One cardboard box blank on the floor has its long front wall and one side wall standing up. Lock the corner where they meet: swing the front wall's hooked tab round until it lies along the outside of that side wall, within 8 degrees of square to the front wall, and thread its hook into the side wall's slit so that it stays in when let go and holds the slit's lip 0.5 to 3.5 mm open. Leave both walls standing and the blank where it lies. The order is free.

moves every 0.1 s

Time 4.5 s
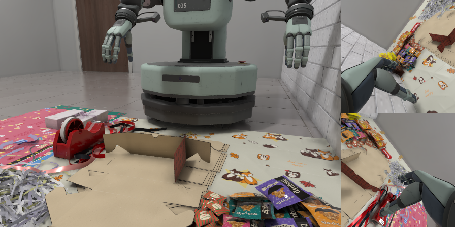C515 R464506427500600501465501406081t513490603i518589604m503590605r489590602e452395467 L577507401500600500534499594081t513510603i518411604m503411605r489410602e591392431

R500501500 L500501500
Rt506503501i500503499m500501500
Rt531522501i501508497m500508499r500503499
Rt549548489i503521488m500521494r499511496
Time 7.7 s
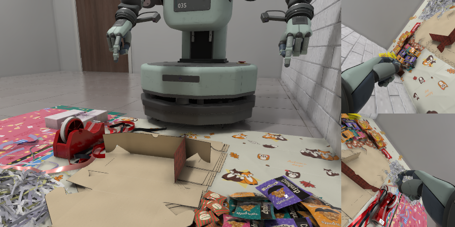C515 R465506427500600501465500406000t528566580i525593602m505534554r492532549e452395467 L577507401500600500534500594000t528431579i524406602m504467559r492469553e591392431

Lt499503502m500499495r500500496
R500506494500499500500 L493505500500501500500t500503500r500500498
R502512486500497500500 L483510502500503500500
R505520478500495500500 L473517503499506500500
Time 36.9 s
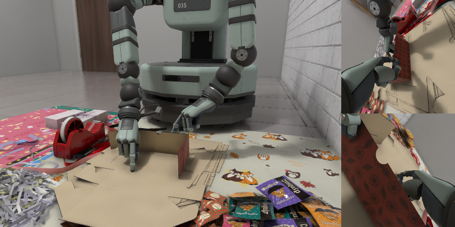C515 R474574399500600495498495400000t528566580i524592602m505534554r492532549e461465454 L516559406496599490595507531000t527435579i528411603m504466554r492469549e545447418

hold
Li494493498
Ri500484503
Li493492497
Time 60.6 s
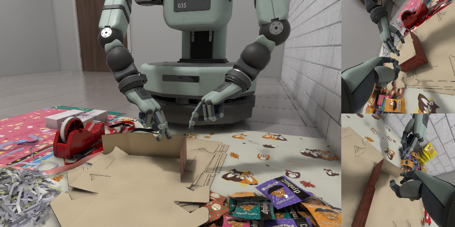C515 R486551394495600503578506438032t533547594i519601598m504581603r492532549e464449449 L527546387497599490595506530000t527435579i524408602m504466554r492469549e555437414

Rm500504501
Rm500504501
Rm500504501
Rm500504501
hold
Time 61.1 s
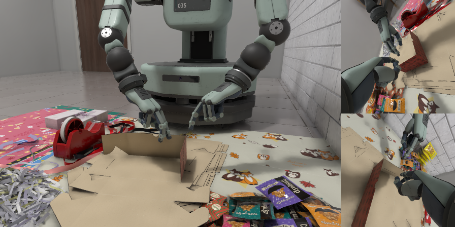C515 R486551394495600503578506438022t531560587i519601598m503589605r492532549e464449449 L527546387497599490595506530000t527435579i524408602m504466554r492469549e555437414

hold
R504502497498500498500
R509503494497500495500
R511504494496499493500
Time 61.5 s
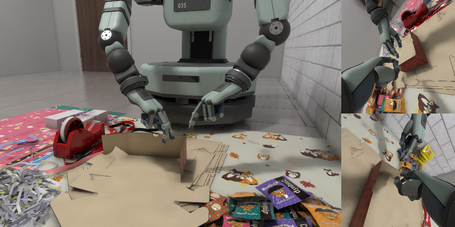C515 R489552393499600500578501438023t531560587i519601598m503590605r492532549e464451450 L527546387497599490595506530000t527435579i524408602m504466554r492469549e555437414

R510504494496499494500
R507503496498500496500
hold
hold
hold
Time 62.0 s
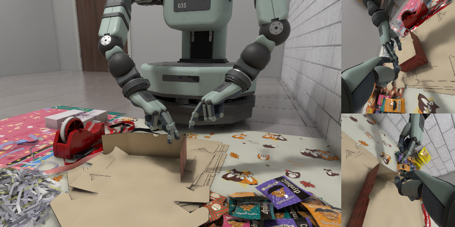C515 R491552392504600497578495438023t531560587i519601598m503590605r492532549e463455450 L527546387497599490595506530000t527435579i524408602m504466554r492469549e555437414

R499503500 L500504500
R500510500e499507500 L500510500e501508500
R500519500e499516500 L500518500e501516500
R500526500e500523500 L500525500e500523500
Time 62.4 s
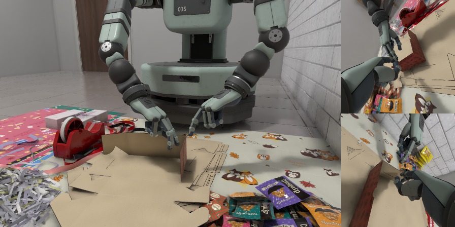C515 R491558392504600497578495438023t531560587i519601598m503590605r492532549e463459451 L527551387497599490595506530000t527435579i524408602m504466554r492469549e555441414

R500526499e500524500 L500526499e500524500
R500526500e500524500 L500526499e500524500
R500523499e500520500 L500522499e500521500
R500519499e500516499 L500519500e500517500
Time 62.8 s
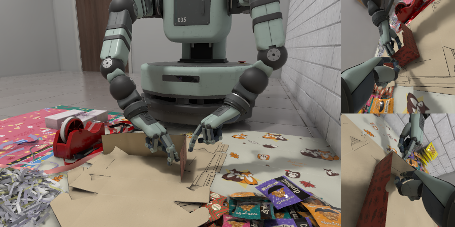C515 R491568392504600497578495438023t531560587i519601598m503590605r492532549e463470451 L527561387497599490595506530000t527435579i524408602m504466554r492469549e555451414

R500513499e500509498 L500513500e500511500
Le500504500
hold
hold
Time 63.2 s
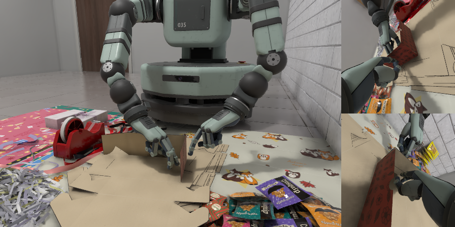C515 R491570391504600497578495438023t531560587i519601598m503590605r492532549e462472450 L527563387497599490595506530000t527435579i524408602m504466554r492469549e555454414

hold
hold
R501503500
R502505501
R503506501
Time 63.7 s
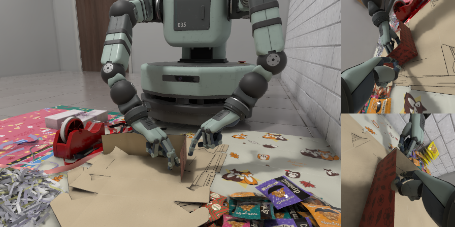C515 R492570392504600497578495438023t531560587i519601598m503590605r492532549e463473451 L527563387497599490595506530000t527435579i524408602m504466554r492469549e555454414

R502507501
R501508500
R500508500
R500507500
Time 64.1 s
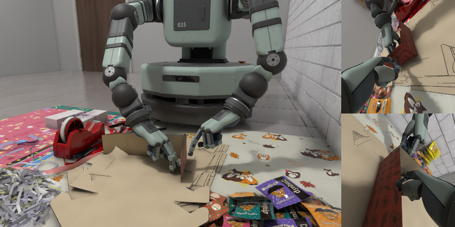C515 R492573392504600497578495438023t531560587i519601598m504590605r492532549e463475451 L527563387497599490595506530000t527435579i524408602m504466554r492469549e555454414

R500508501
R500508501m499500501
Rm498501501
Rm498501502
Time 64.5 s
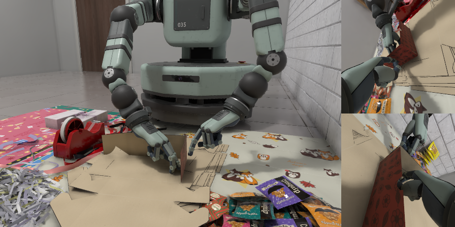C515 R492573391505600496578493438022t531560587i519601598m504589605r492532549e463476452 L527563387497599490595506530000t527435579i524408602m504466554r492469549e555454414

Rm497500502
hold
Rm497501501
Rm497503500
Ri501505497
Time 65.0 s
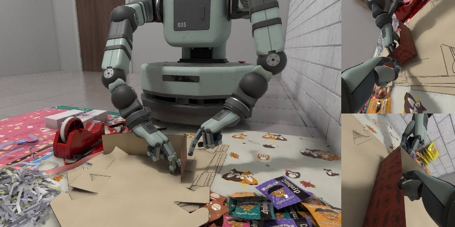C515 R493573391506600495579493439023t531560587i519602598m502591605r492532549e463476452 L527563387497599490595506530000t527435579i524408602m504466554r492469549e555454414

Rm498502500
Rm500499500
Rm502497501
Ri500504497m503494501
Ri499505496m504491502
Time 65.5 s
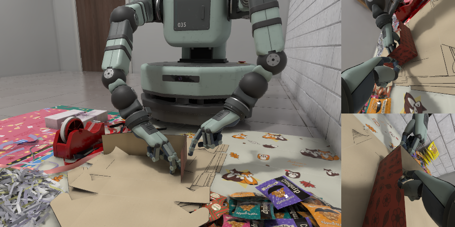C515 R492573391505600495578493438026t531560587i520606595m503593604r492532549e463477452 L527563387497599490595506530000t527435579i524408602m504466554r492469549e555454414

Rm503488502
hold
Ri501505496
Ri502505496m500490502
Ri504504496m498492503
Ri505504497m497493503
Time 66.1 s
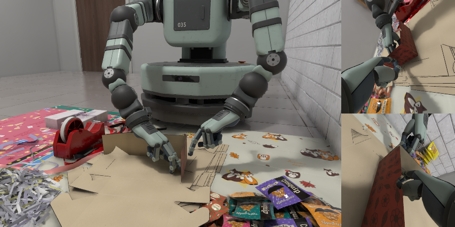C515 R492573391505600495578493438025t531560587i519607595m505589605r492532549e463477452 L527563387497599490595506530000t527435579i524408602m504466554r492469549e555454414

Ri506504497m495494503
Ri506504497m494495502
R500509503i507504497m494496502
R500510504m495496501
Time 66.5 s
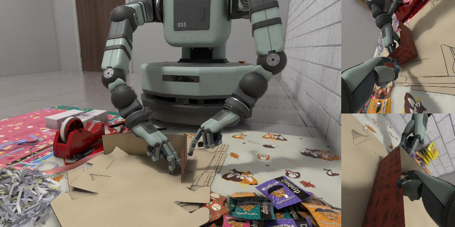C515 R492573391506600495578492438025t531560587i521607595m501590606r492532549e462477452 L527563387497599490595506530000t527435579i524408602m504466554r492469549e555454414

R500511504i505504496m497496500
Ri502504496m501496499
Ri499505496m505495500
Ri497505496m507492501
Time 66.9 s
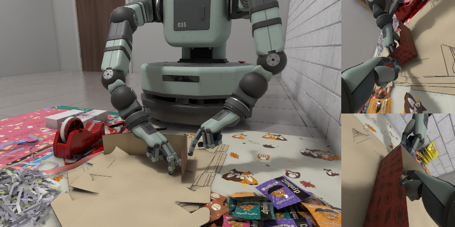C515 R492573391506600494578492438027t531560587i523608594m500592603r492532549e462477452 L527563387497599490595506530000t527435579i524408602m504466554r492469549e555454414

Ri494505496m507490503
Ri494503497m507492503
R502509505i495501499m507494503
R501510505i500502498m505494503
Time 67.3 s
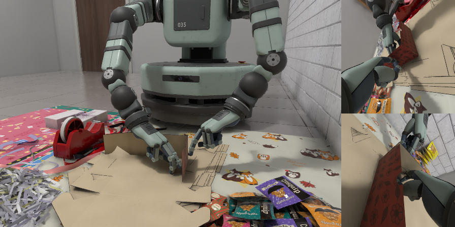C515 R492573391506600494578492438028t531560587i516612591m505591604r492532549e463477452 L527563387497599490595506530000t527435579i524408602m504466554r492469549e555454414

R501510505503499502500i503499501m502495503
Ri504498501m498495504
Rm495494503
Rm493493503
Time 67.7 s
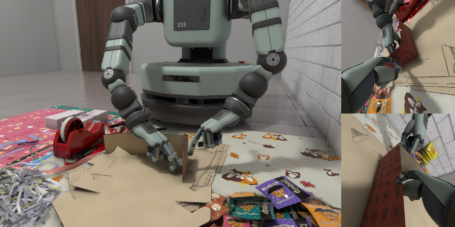C515 R492573391506600494578491438026t531560587i520608594m505590606r492532549e462477452 L527563387497599490595506530000t527435579i524408602m504466554r492469549e555454414

Ri501503498m494493501
Rm494493500
Ri501505496m496493500
Ri502504496m499492500
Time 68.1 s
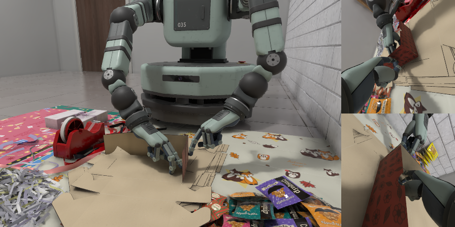C515 R493573391506600494579491439027t531560587i520609593m500591604r492532549e462477452 L527563387497599490595506530000t527435579i524408602m504466554r492469549e555454414

Ri503504496m503491501
Ri503504496m506490502
Ri503504496m507492503
Rm507494504
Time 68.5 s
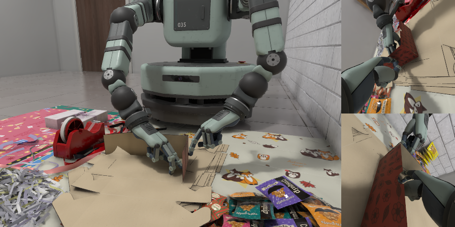C515 R492573391506600494578492438027t531560587i522610592m502591604r492532549e462477452 L527563387497599490595506530000t527435579i524408602m504466554r492469549e555454414

Ri499505496m507495503 L499503497
R501510505i497505496m505494503 L498505489
Ri496505496m502493503 L496506483
Ri496504496m498492503 L495507482
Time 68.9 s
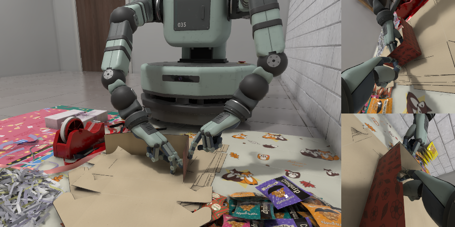C515 R492573391506600494578492438030t531560587i520613589m508592605r492532549e462477452 L526564383497599490595506530000t527435579i524408602m504466554r492469549e556456414

Ri498502498m494490503 L495507486
Rm493488502 L496505494
Rm494487502 L496502499
R500511503i502502498m494487501 L496502501
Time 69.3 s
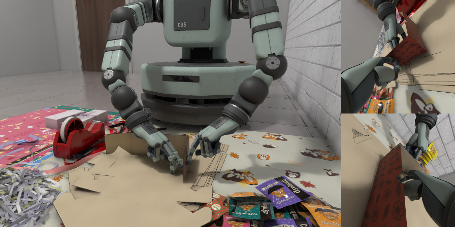C515 R493573391506600494578491439029t531561587i516614589m503591605r492532549e462477452 L525566379497599490595506530000t527435579i523409602m504466554r492469549e556459414

R501511503m496487501
Rm498487501 L497502501i502498499
R501510504m501490502 L497502501i502497499
Rm504493503 L497502501i502496498
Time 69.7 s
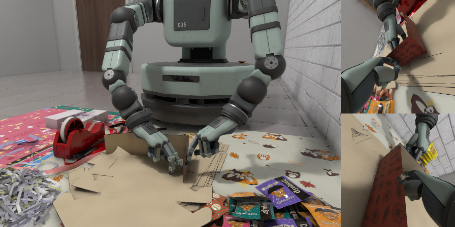C515 R493573391506600494578491438026t531561587i515612590m500587604r492532549e463477452 L524566379497599490595506530000t527435579i523411603m504466554r492469549e555459414

Rm507495503 Li503495498
Rm507496503 Li503494498
Rm507497503
Rm506498502 Li503493497
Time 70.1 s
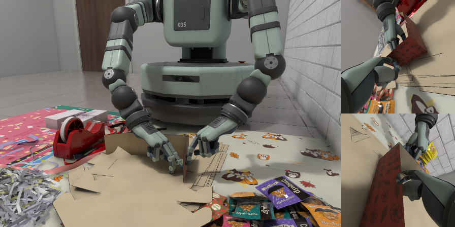C515 R493573390506600493578491438027t531561587i517612590m504587606r492532549e463477452 L524566379497599490595506530000t527435579i523411603m504466554r492469549e555459414

Rm505500502
Rm502502501 Li504492497
Rm498502500 Li504492497
Rm495502499 Li504491496
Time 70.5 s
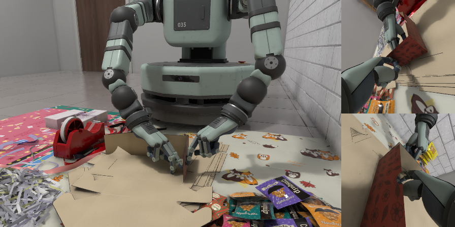C515 R493573391506600494578491438029t531561587i517613589m506590605r492532549e463477452 L524566379497599490595506531000t527435579i524411603m504466554r492469549e555459414

Ri502497503m493501499
Ri503492507m493500500 Li504490496
Rm494497501
Rm497495503 Li504490496
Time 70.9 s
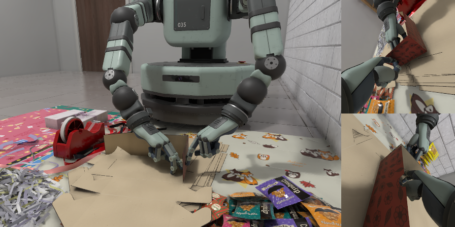C515 R493573391506600494578492439026t531561587i519606595m500591603r492532549e463477452 L525566379498599490595505531000t527435579i524409603m504466554r492469549e555459414

Rm500495504
Rm504495504 Li504491495
Rm507495504 Li504492496
R500511504m507494503 Li504491495
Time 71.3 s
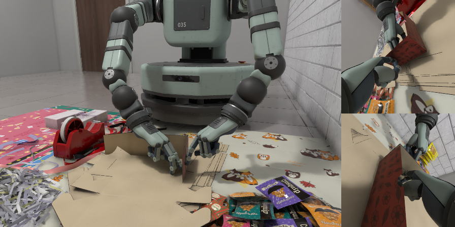C515 R493573391506600493578491438025t531561587i519605596m503590606r492532549e463477452 L525566379498599490595505531000t527435579i524408602m504466554r492469549e555459414

Rm507494502
Rm506493501
Rm505494500 Li504491495
Rm502496499 Li504491496
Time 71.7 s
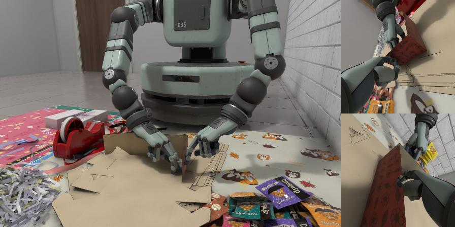C515 R493573391506600493578491438024t531560587i519605596m507589605r492532549e463477452 L524566379498599490595505531000t527435579i525408602m504466554r492469549e555459414

Rm498496499 Li504492496
Rm495496501 Li503491496
R500509505m493496503 Li503492496
R500506504i501498501m494494503
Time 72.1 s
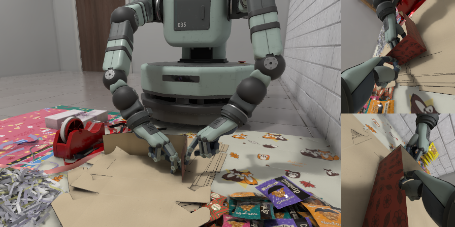C515 R493573391506600494578492438024t531560587i518604596m503590603r492532549e463477452 L524566379498599490595505531000t527435579i525407601m504466554r492469549e555459414

R500505503i502497502m494494503 Li502492497
R500504502i502497502m496494503 L496501501i502493497
R500503501m500495503 L495500501i502494497
R501504501m504497503 L494500501
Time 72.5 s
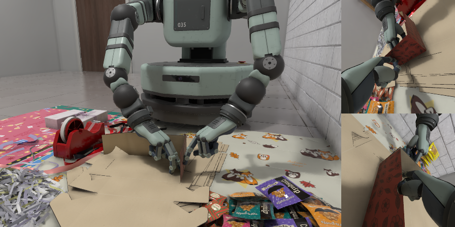C515 R494572391505600495578493438020t531560587i520599600m499586606r492532549e463475451 L524566379498599490595505531000t527435579i525407602m504466554r492469549e555459414

R502505501m507500501 L494501501i502494497
Rm507504500 L494501502
R504506502m507507497 L494501502
Rm506506496 L494502501
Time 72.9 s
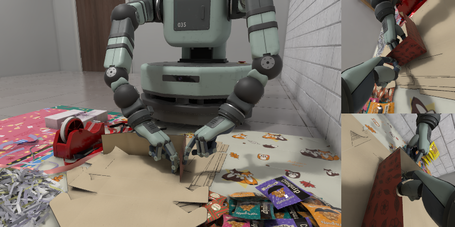C515 R494573391504600496578494438022t531560587i519598600m507591605r492532549e464475451 L523566380497599490595506531000t527435579i523409602m504466554r492469549e554458414

Rm503505496 L495502501
Rm498501498
Rm493497500
R503502501m495496502
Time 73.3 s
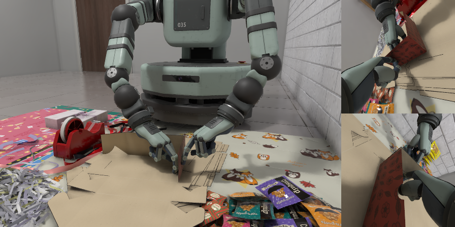C515 R494573392504600496578495438021t531560587i518596601m504592603r492532549e464476451 L522566380497599490595506531000t527435579i524408602m504466554r492469549e554459414

Li504492496
Rm500495504
Rm500495504
R502503501m500495504 L498501500
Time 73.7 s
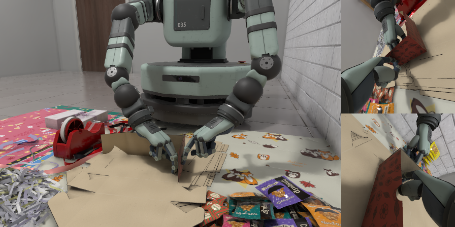C515 R494573391504600496578494438020t531560587i518595602m503590605r492532549e464475451 L522566380498599490595505531000t527435579i524407602m504466554r492469549e554459414

R498503502m500494503 L503499499500501501500
R495502503m500494501 L508495500500501502500
R494501505m500494500 L510484502
R494501506m500498499 L508474506i499501501
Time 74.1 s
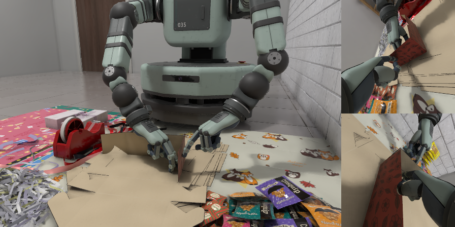C515 R492572393504600496578494438020t531560587i520600599m503587607r492532549e463474451 L525561380496599490595507530000t527435579i527401598m504466554r492469549e556456414

R495501505m500501498 L502470513i497506503
Rm500503497 L497473521i497507503
R499501501m500502499 L491482527
L488492529
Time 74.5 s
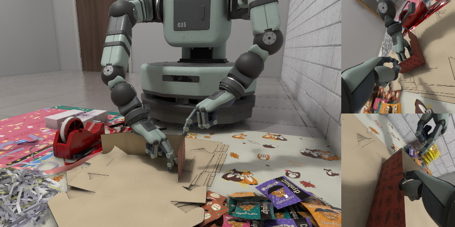C515 R491572394504600497578495438022t531560587i520600599m503589604r492532549e462472451 L524551388495599490595507530000t527435579i524407602m504466554r492469549e553442416

L487503526501500499500
L488511521
L492517513
L496518506
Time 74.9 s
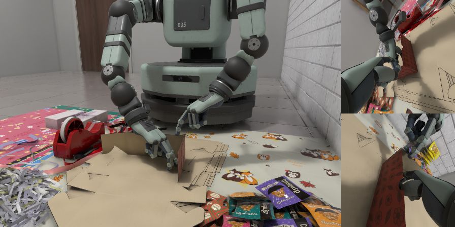C515 R491572394504600497578495438022t531560587i520600599m503590605r492532549e462472451 L519555398496599491595506530000t527435579i524408602m504466554r492469549e548443418

L498516502
L499512500
L500508500
hold
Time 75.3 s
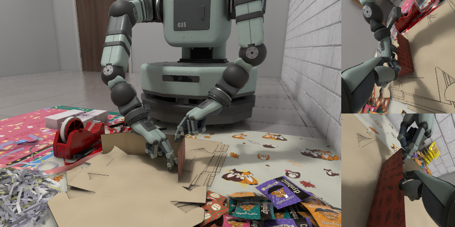C515 R491572394504600497579495438022t531560587i520600599m503590605r492532549e462472451 L518559398496599491595506530000t527435579i524408602m504466554r492469549e548448417

hold
hold
R500504499
R500506499
R500508500
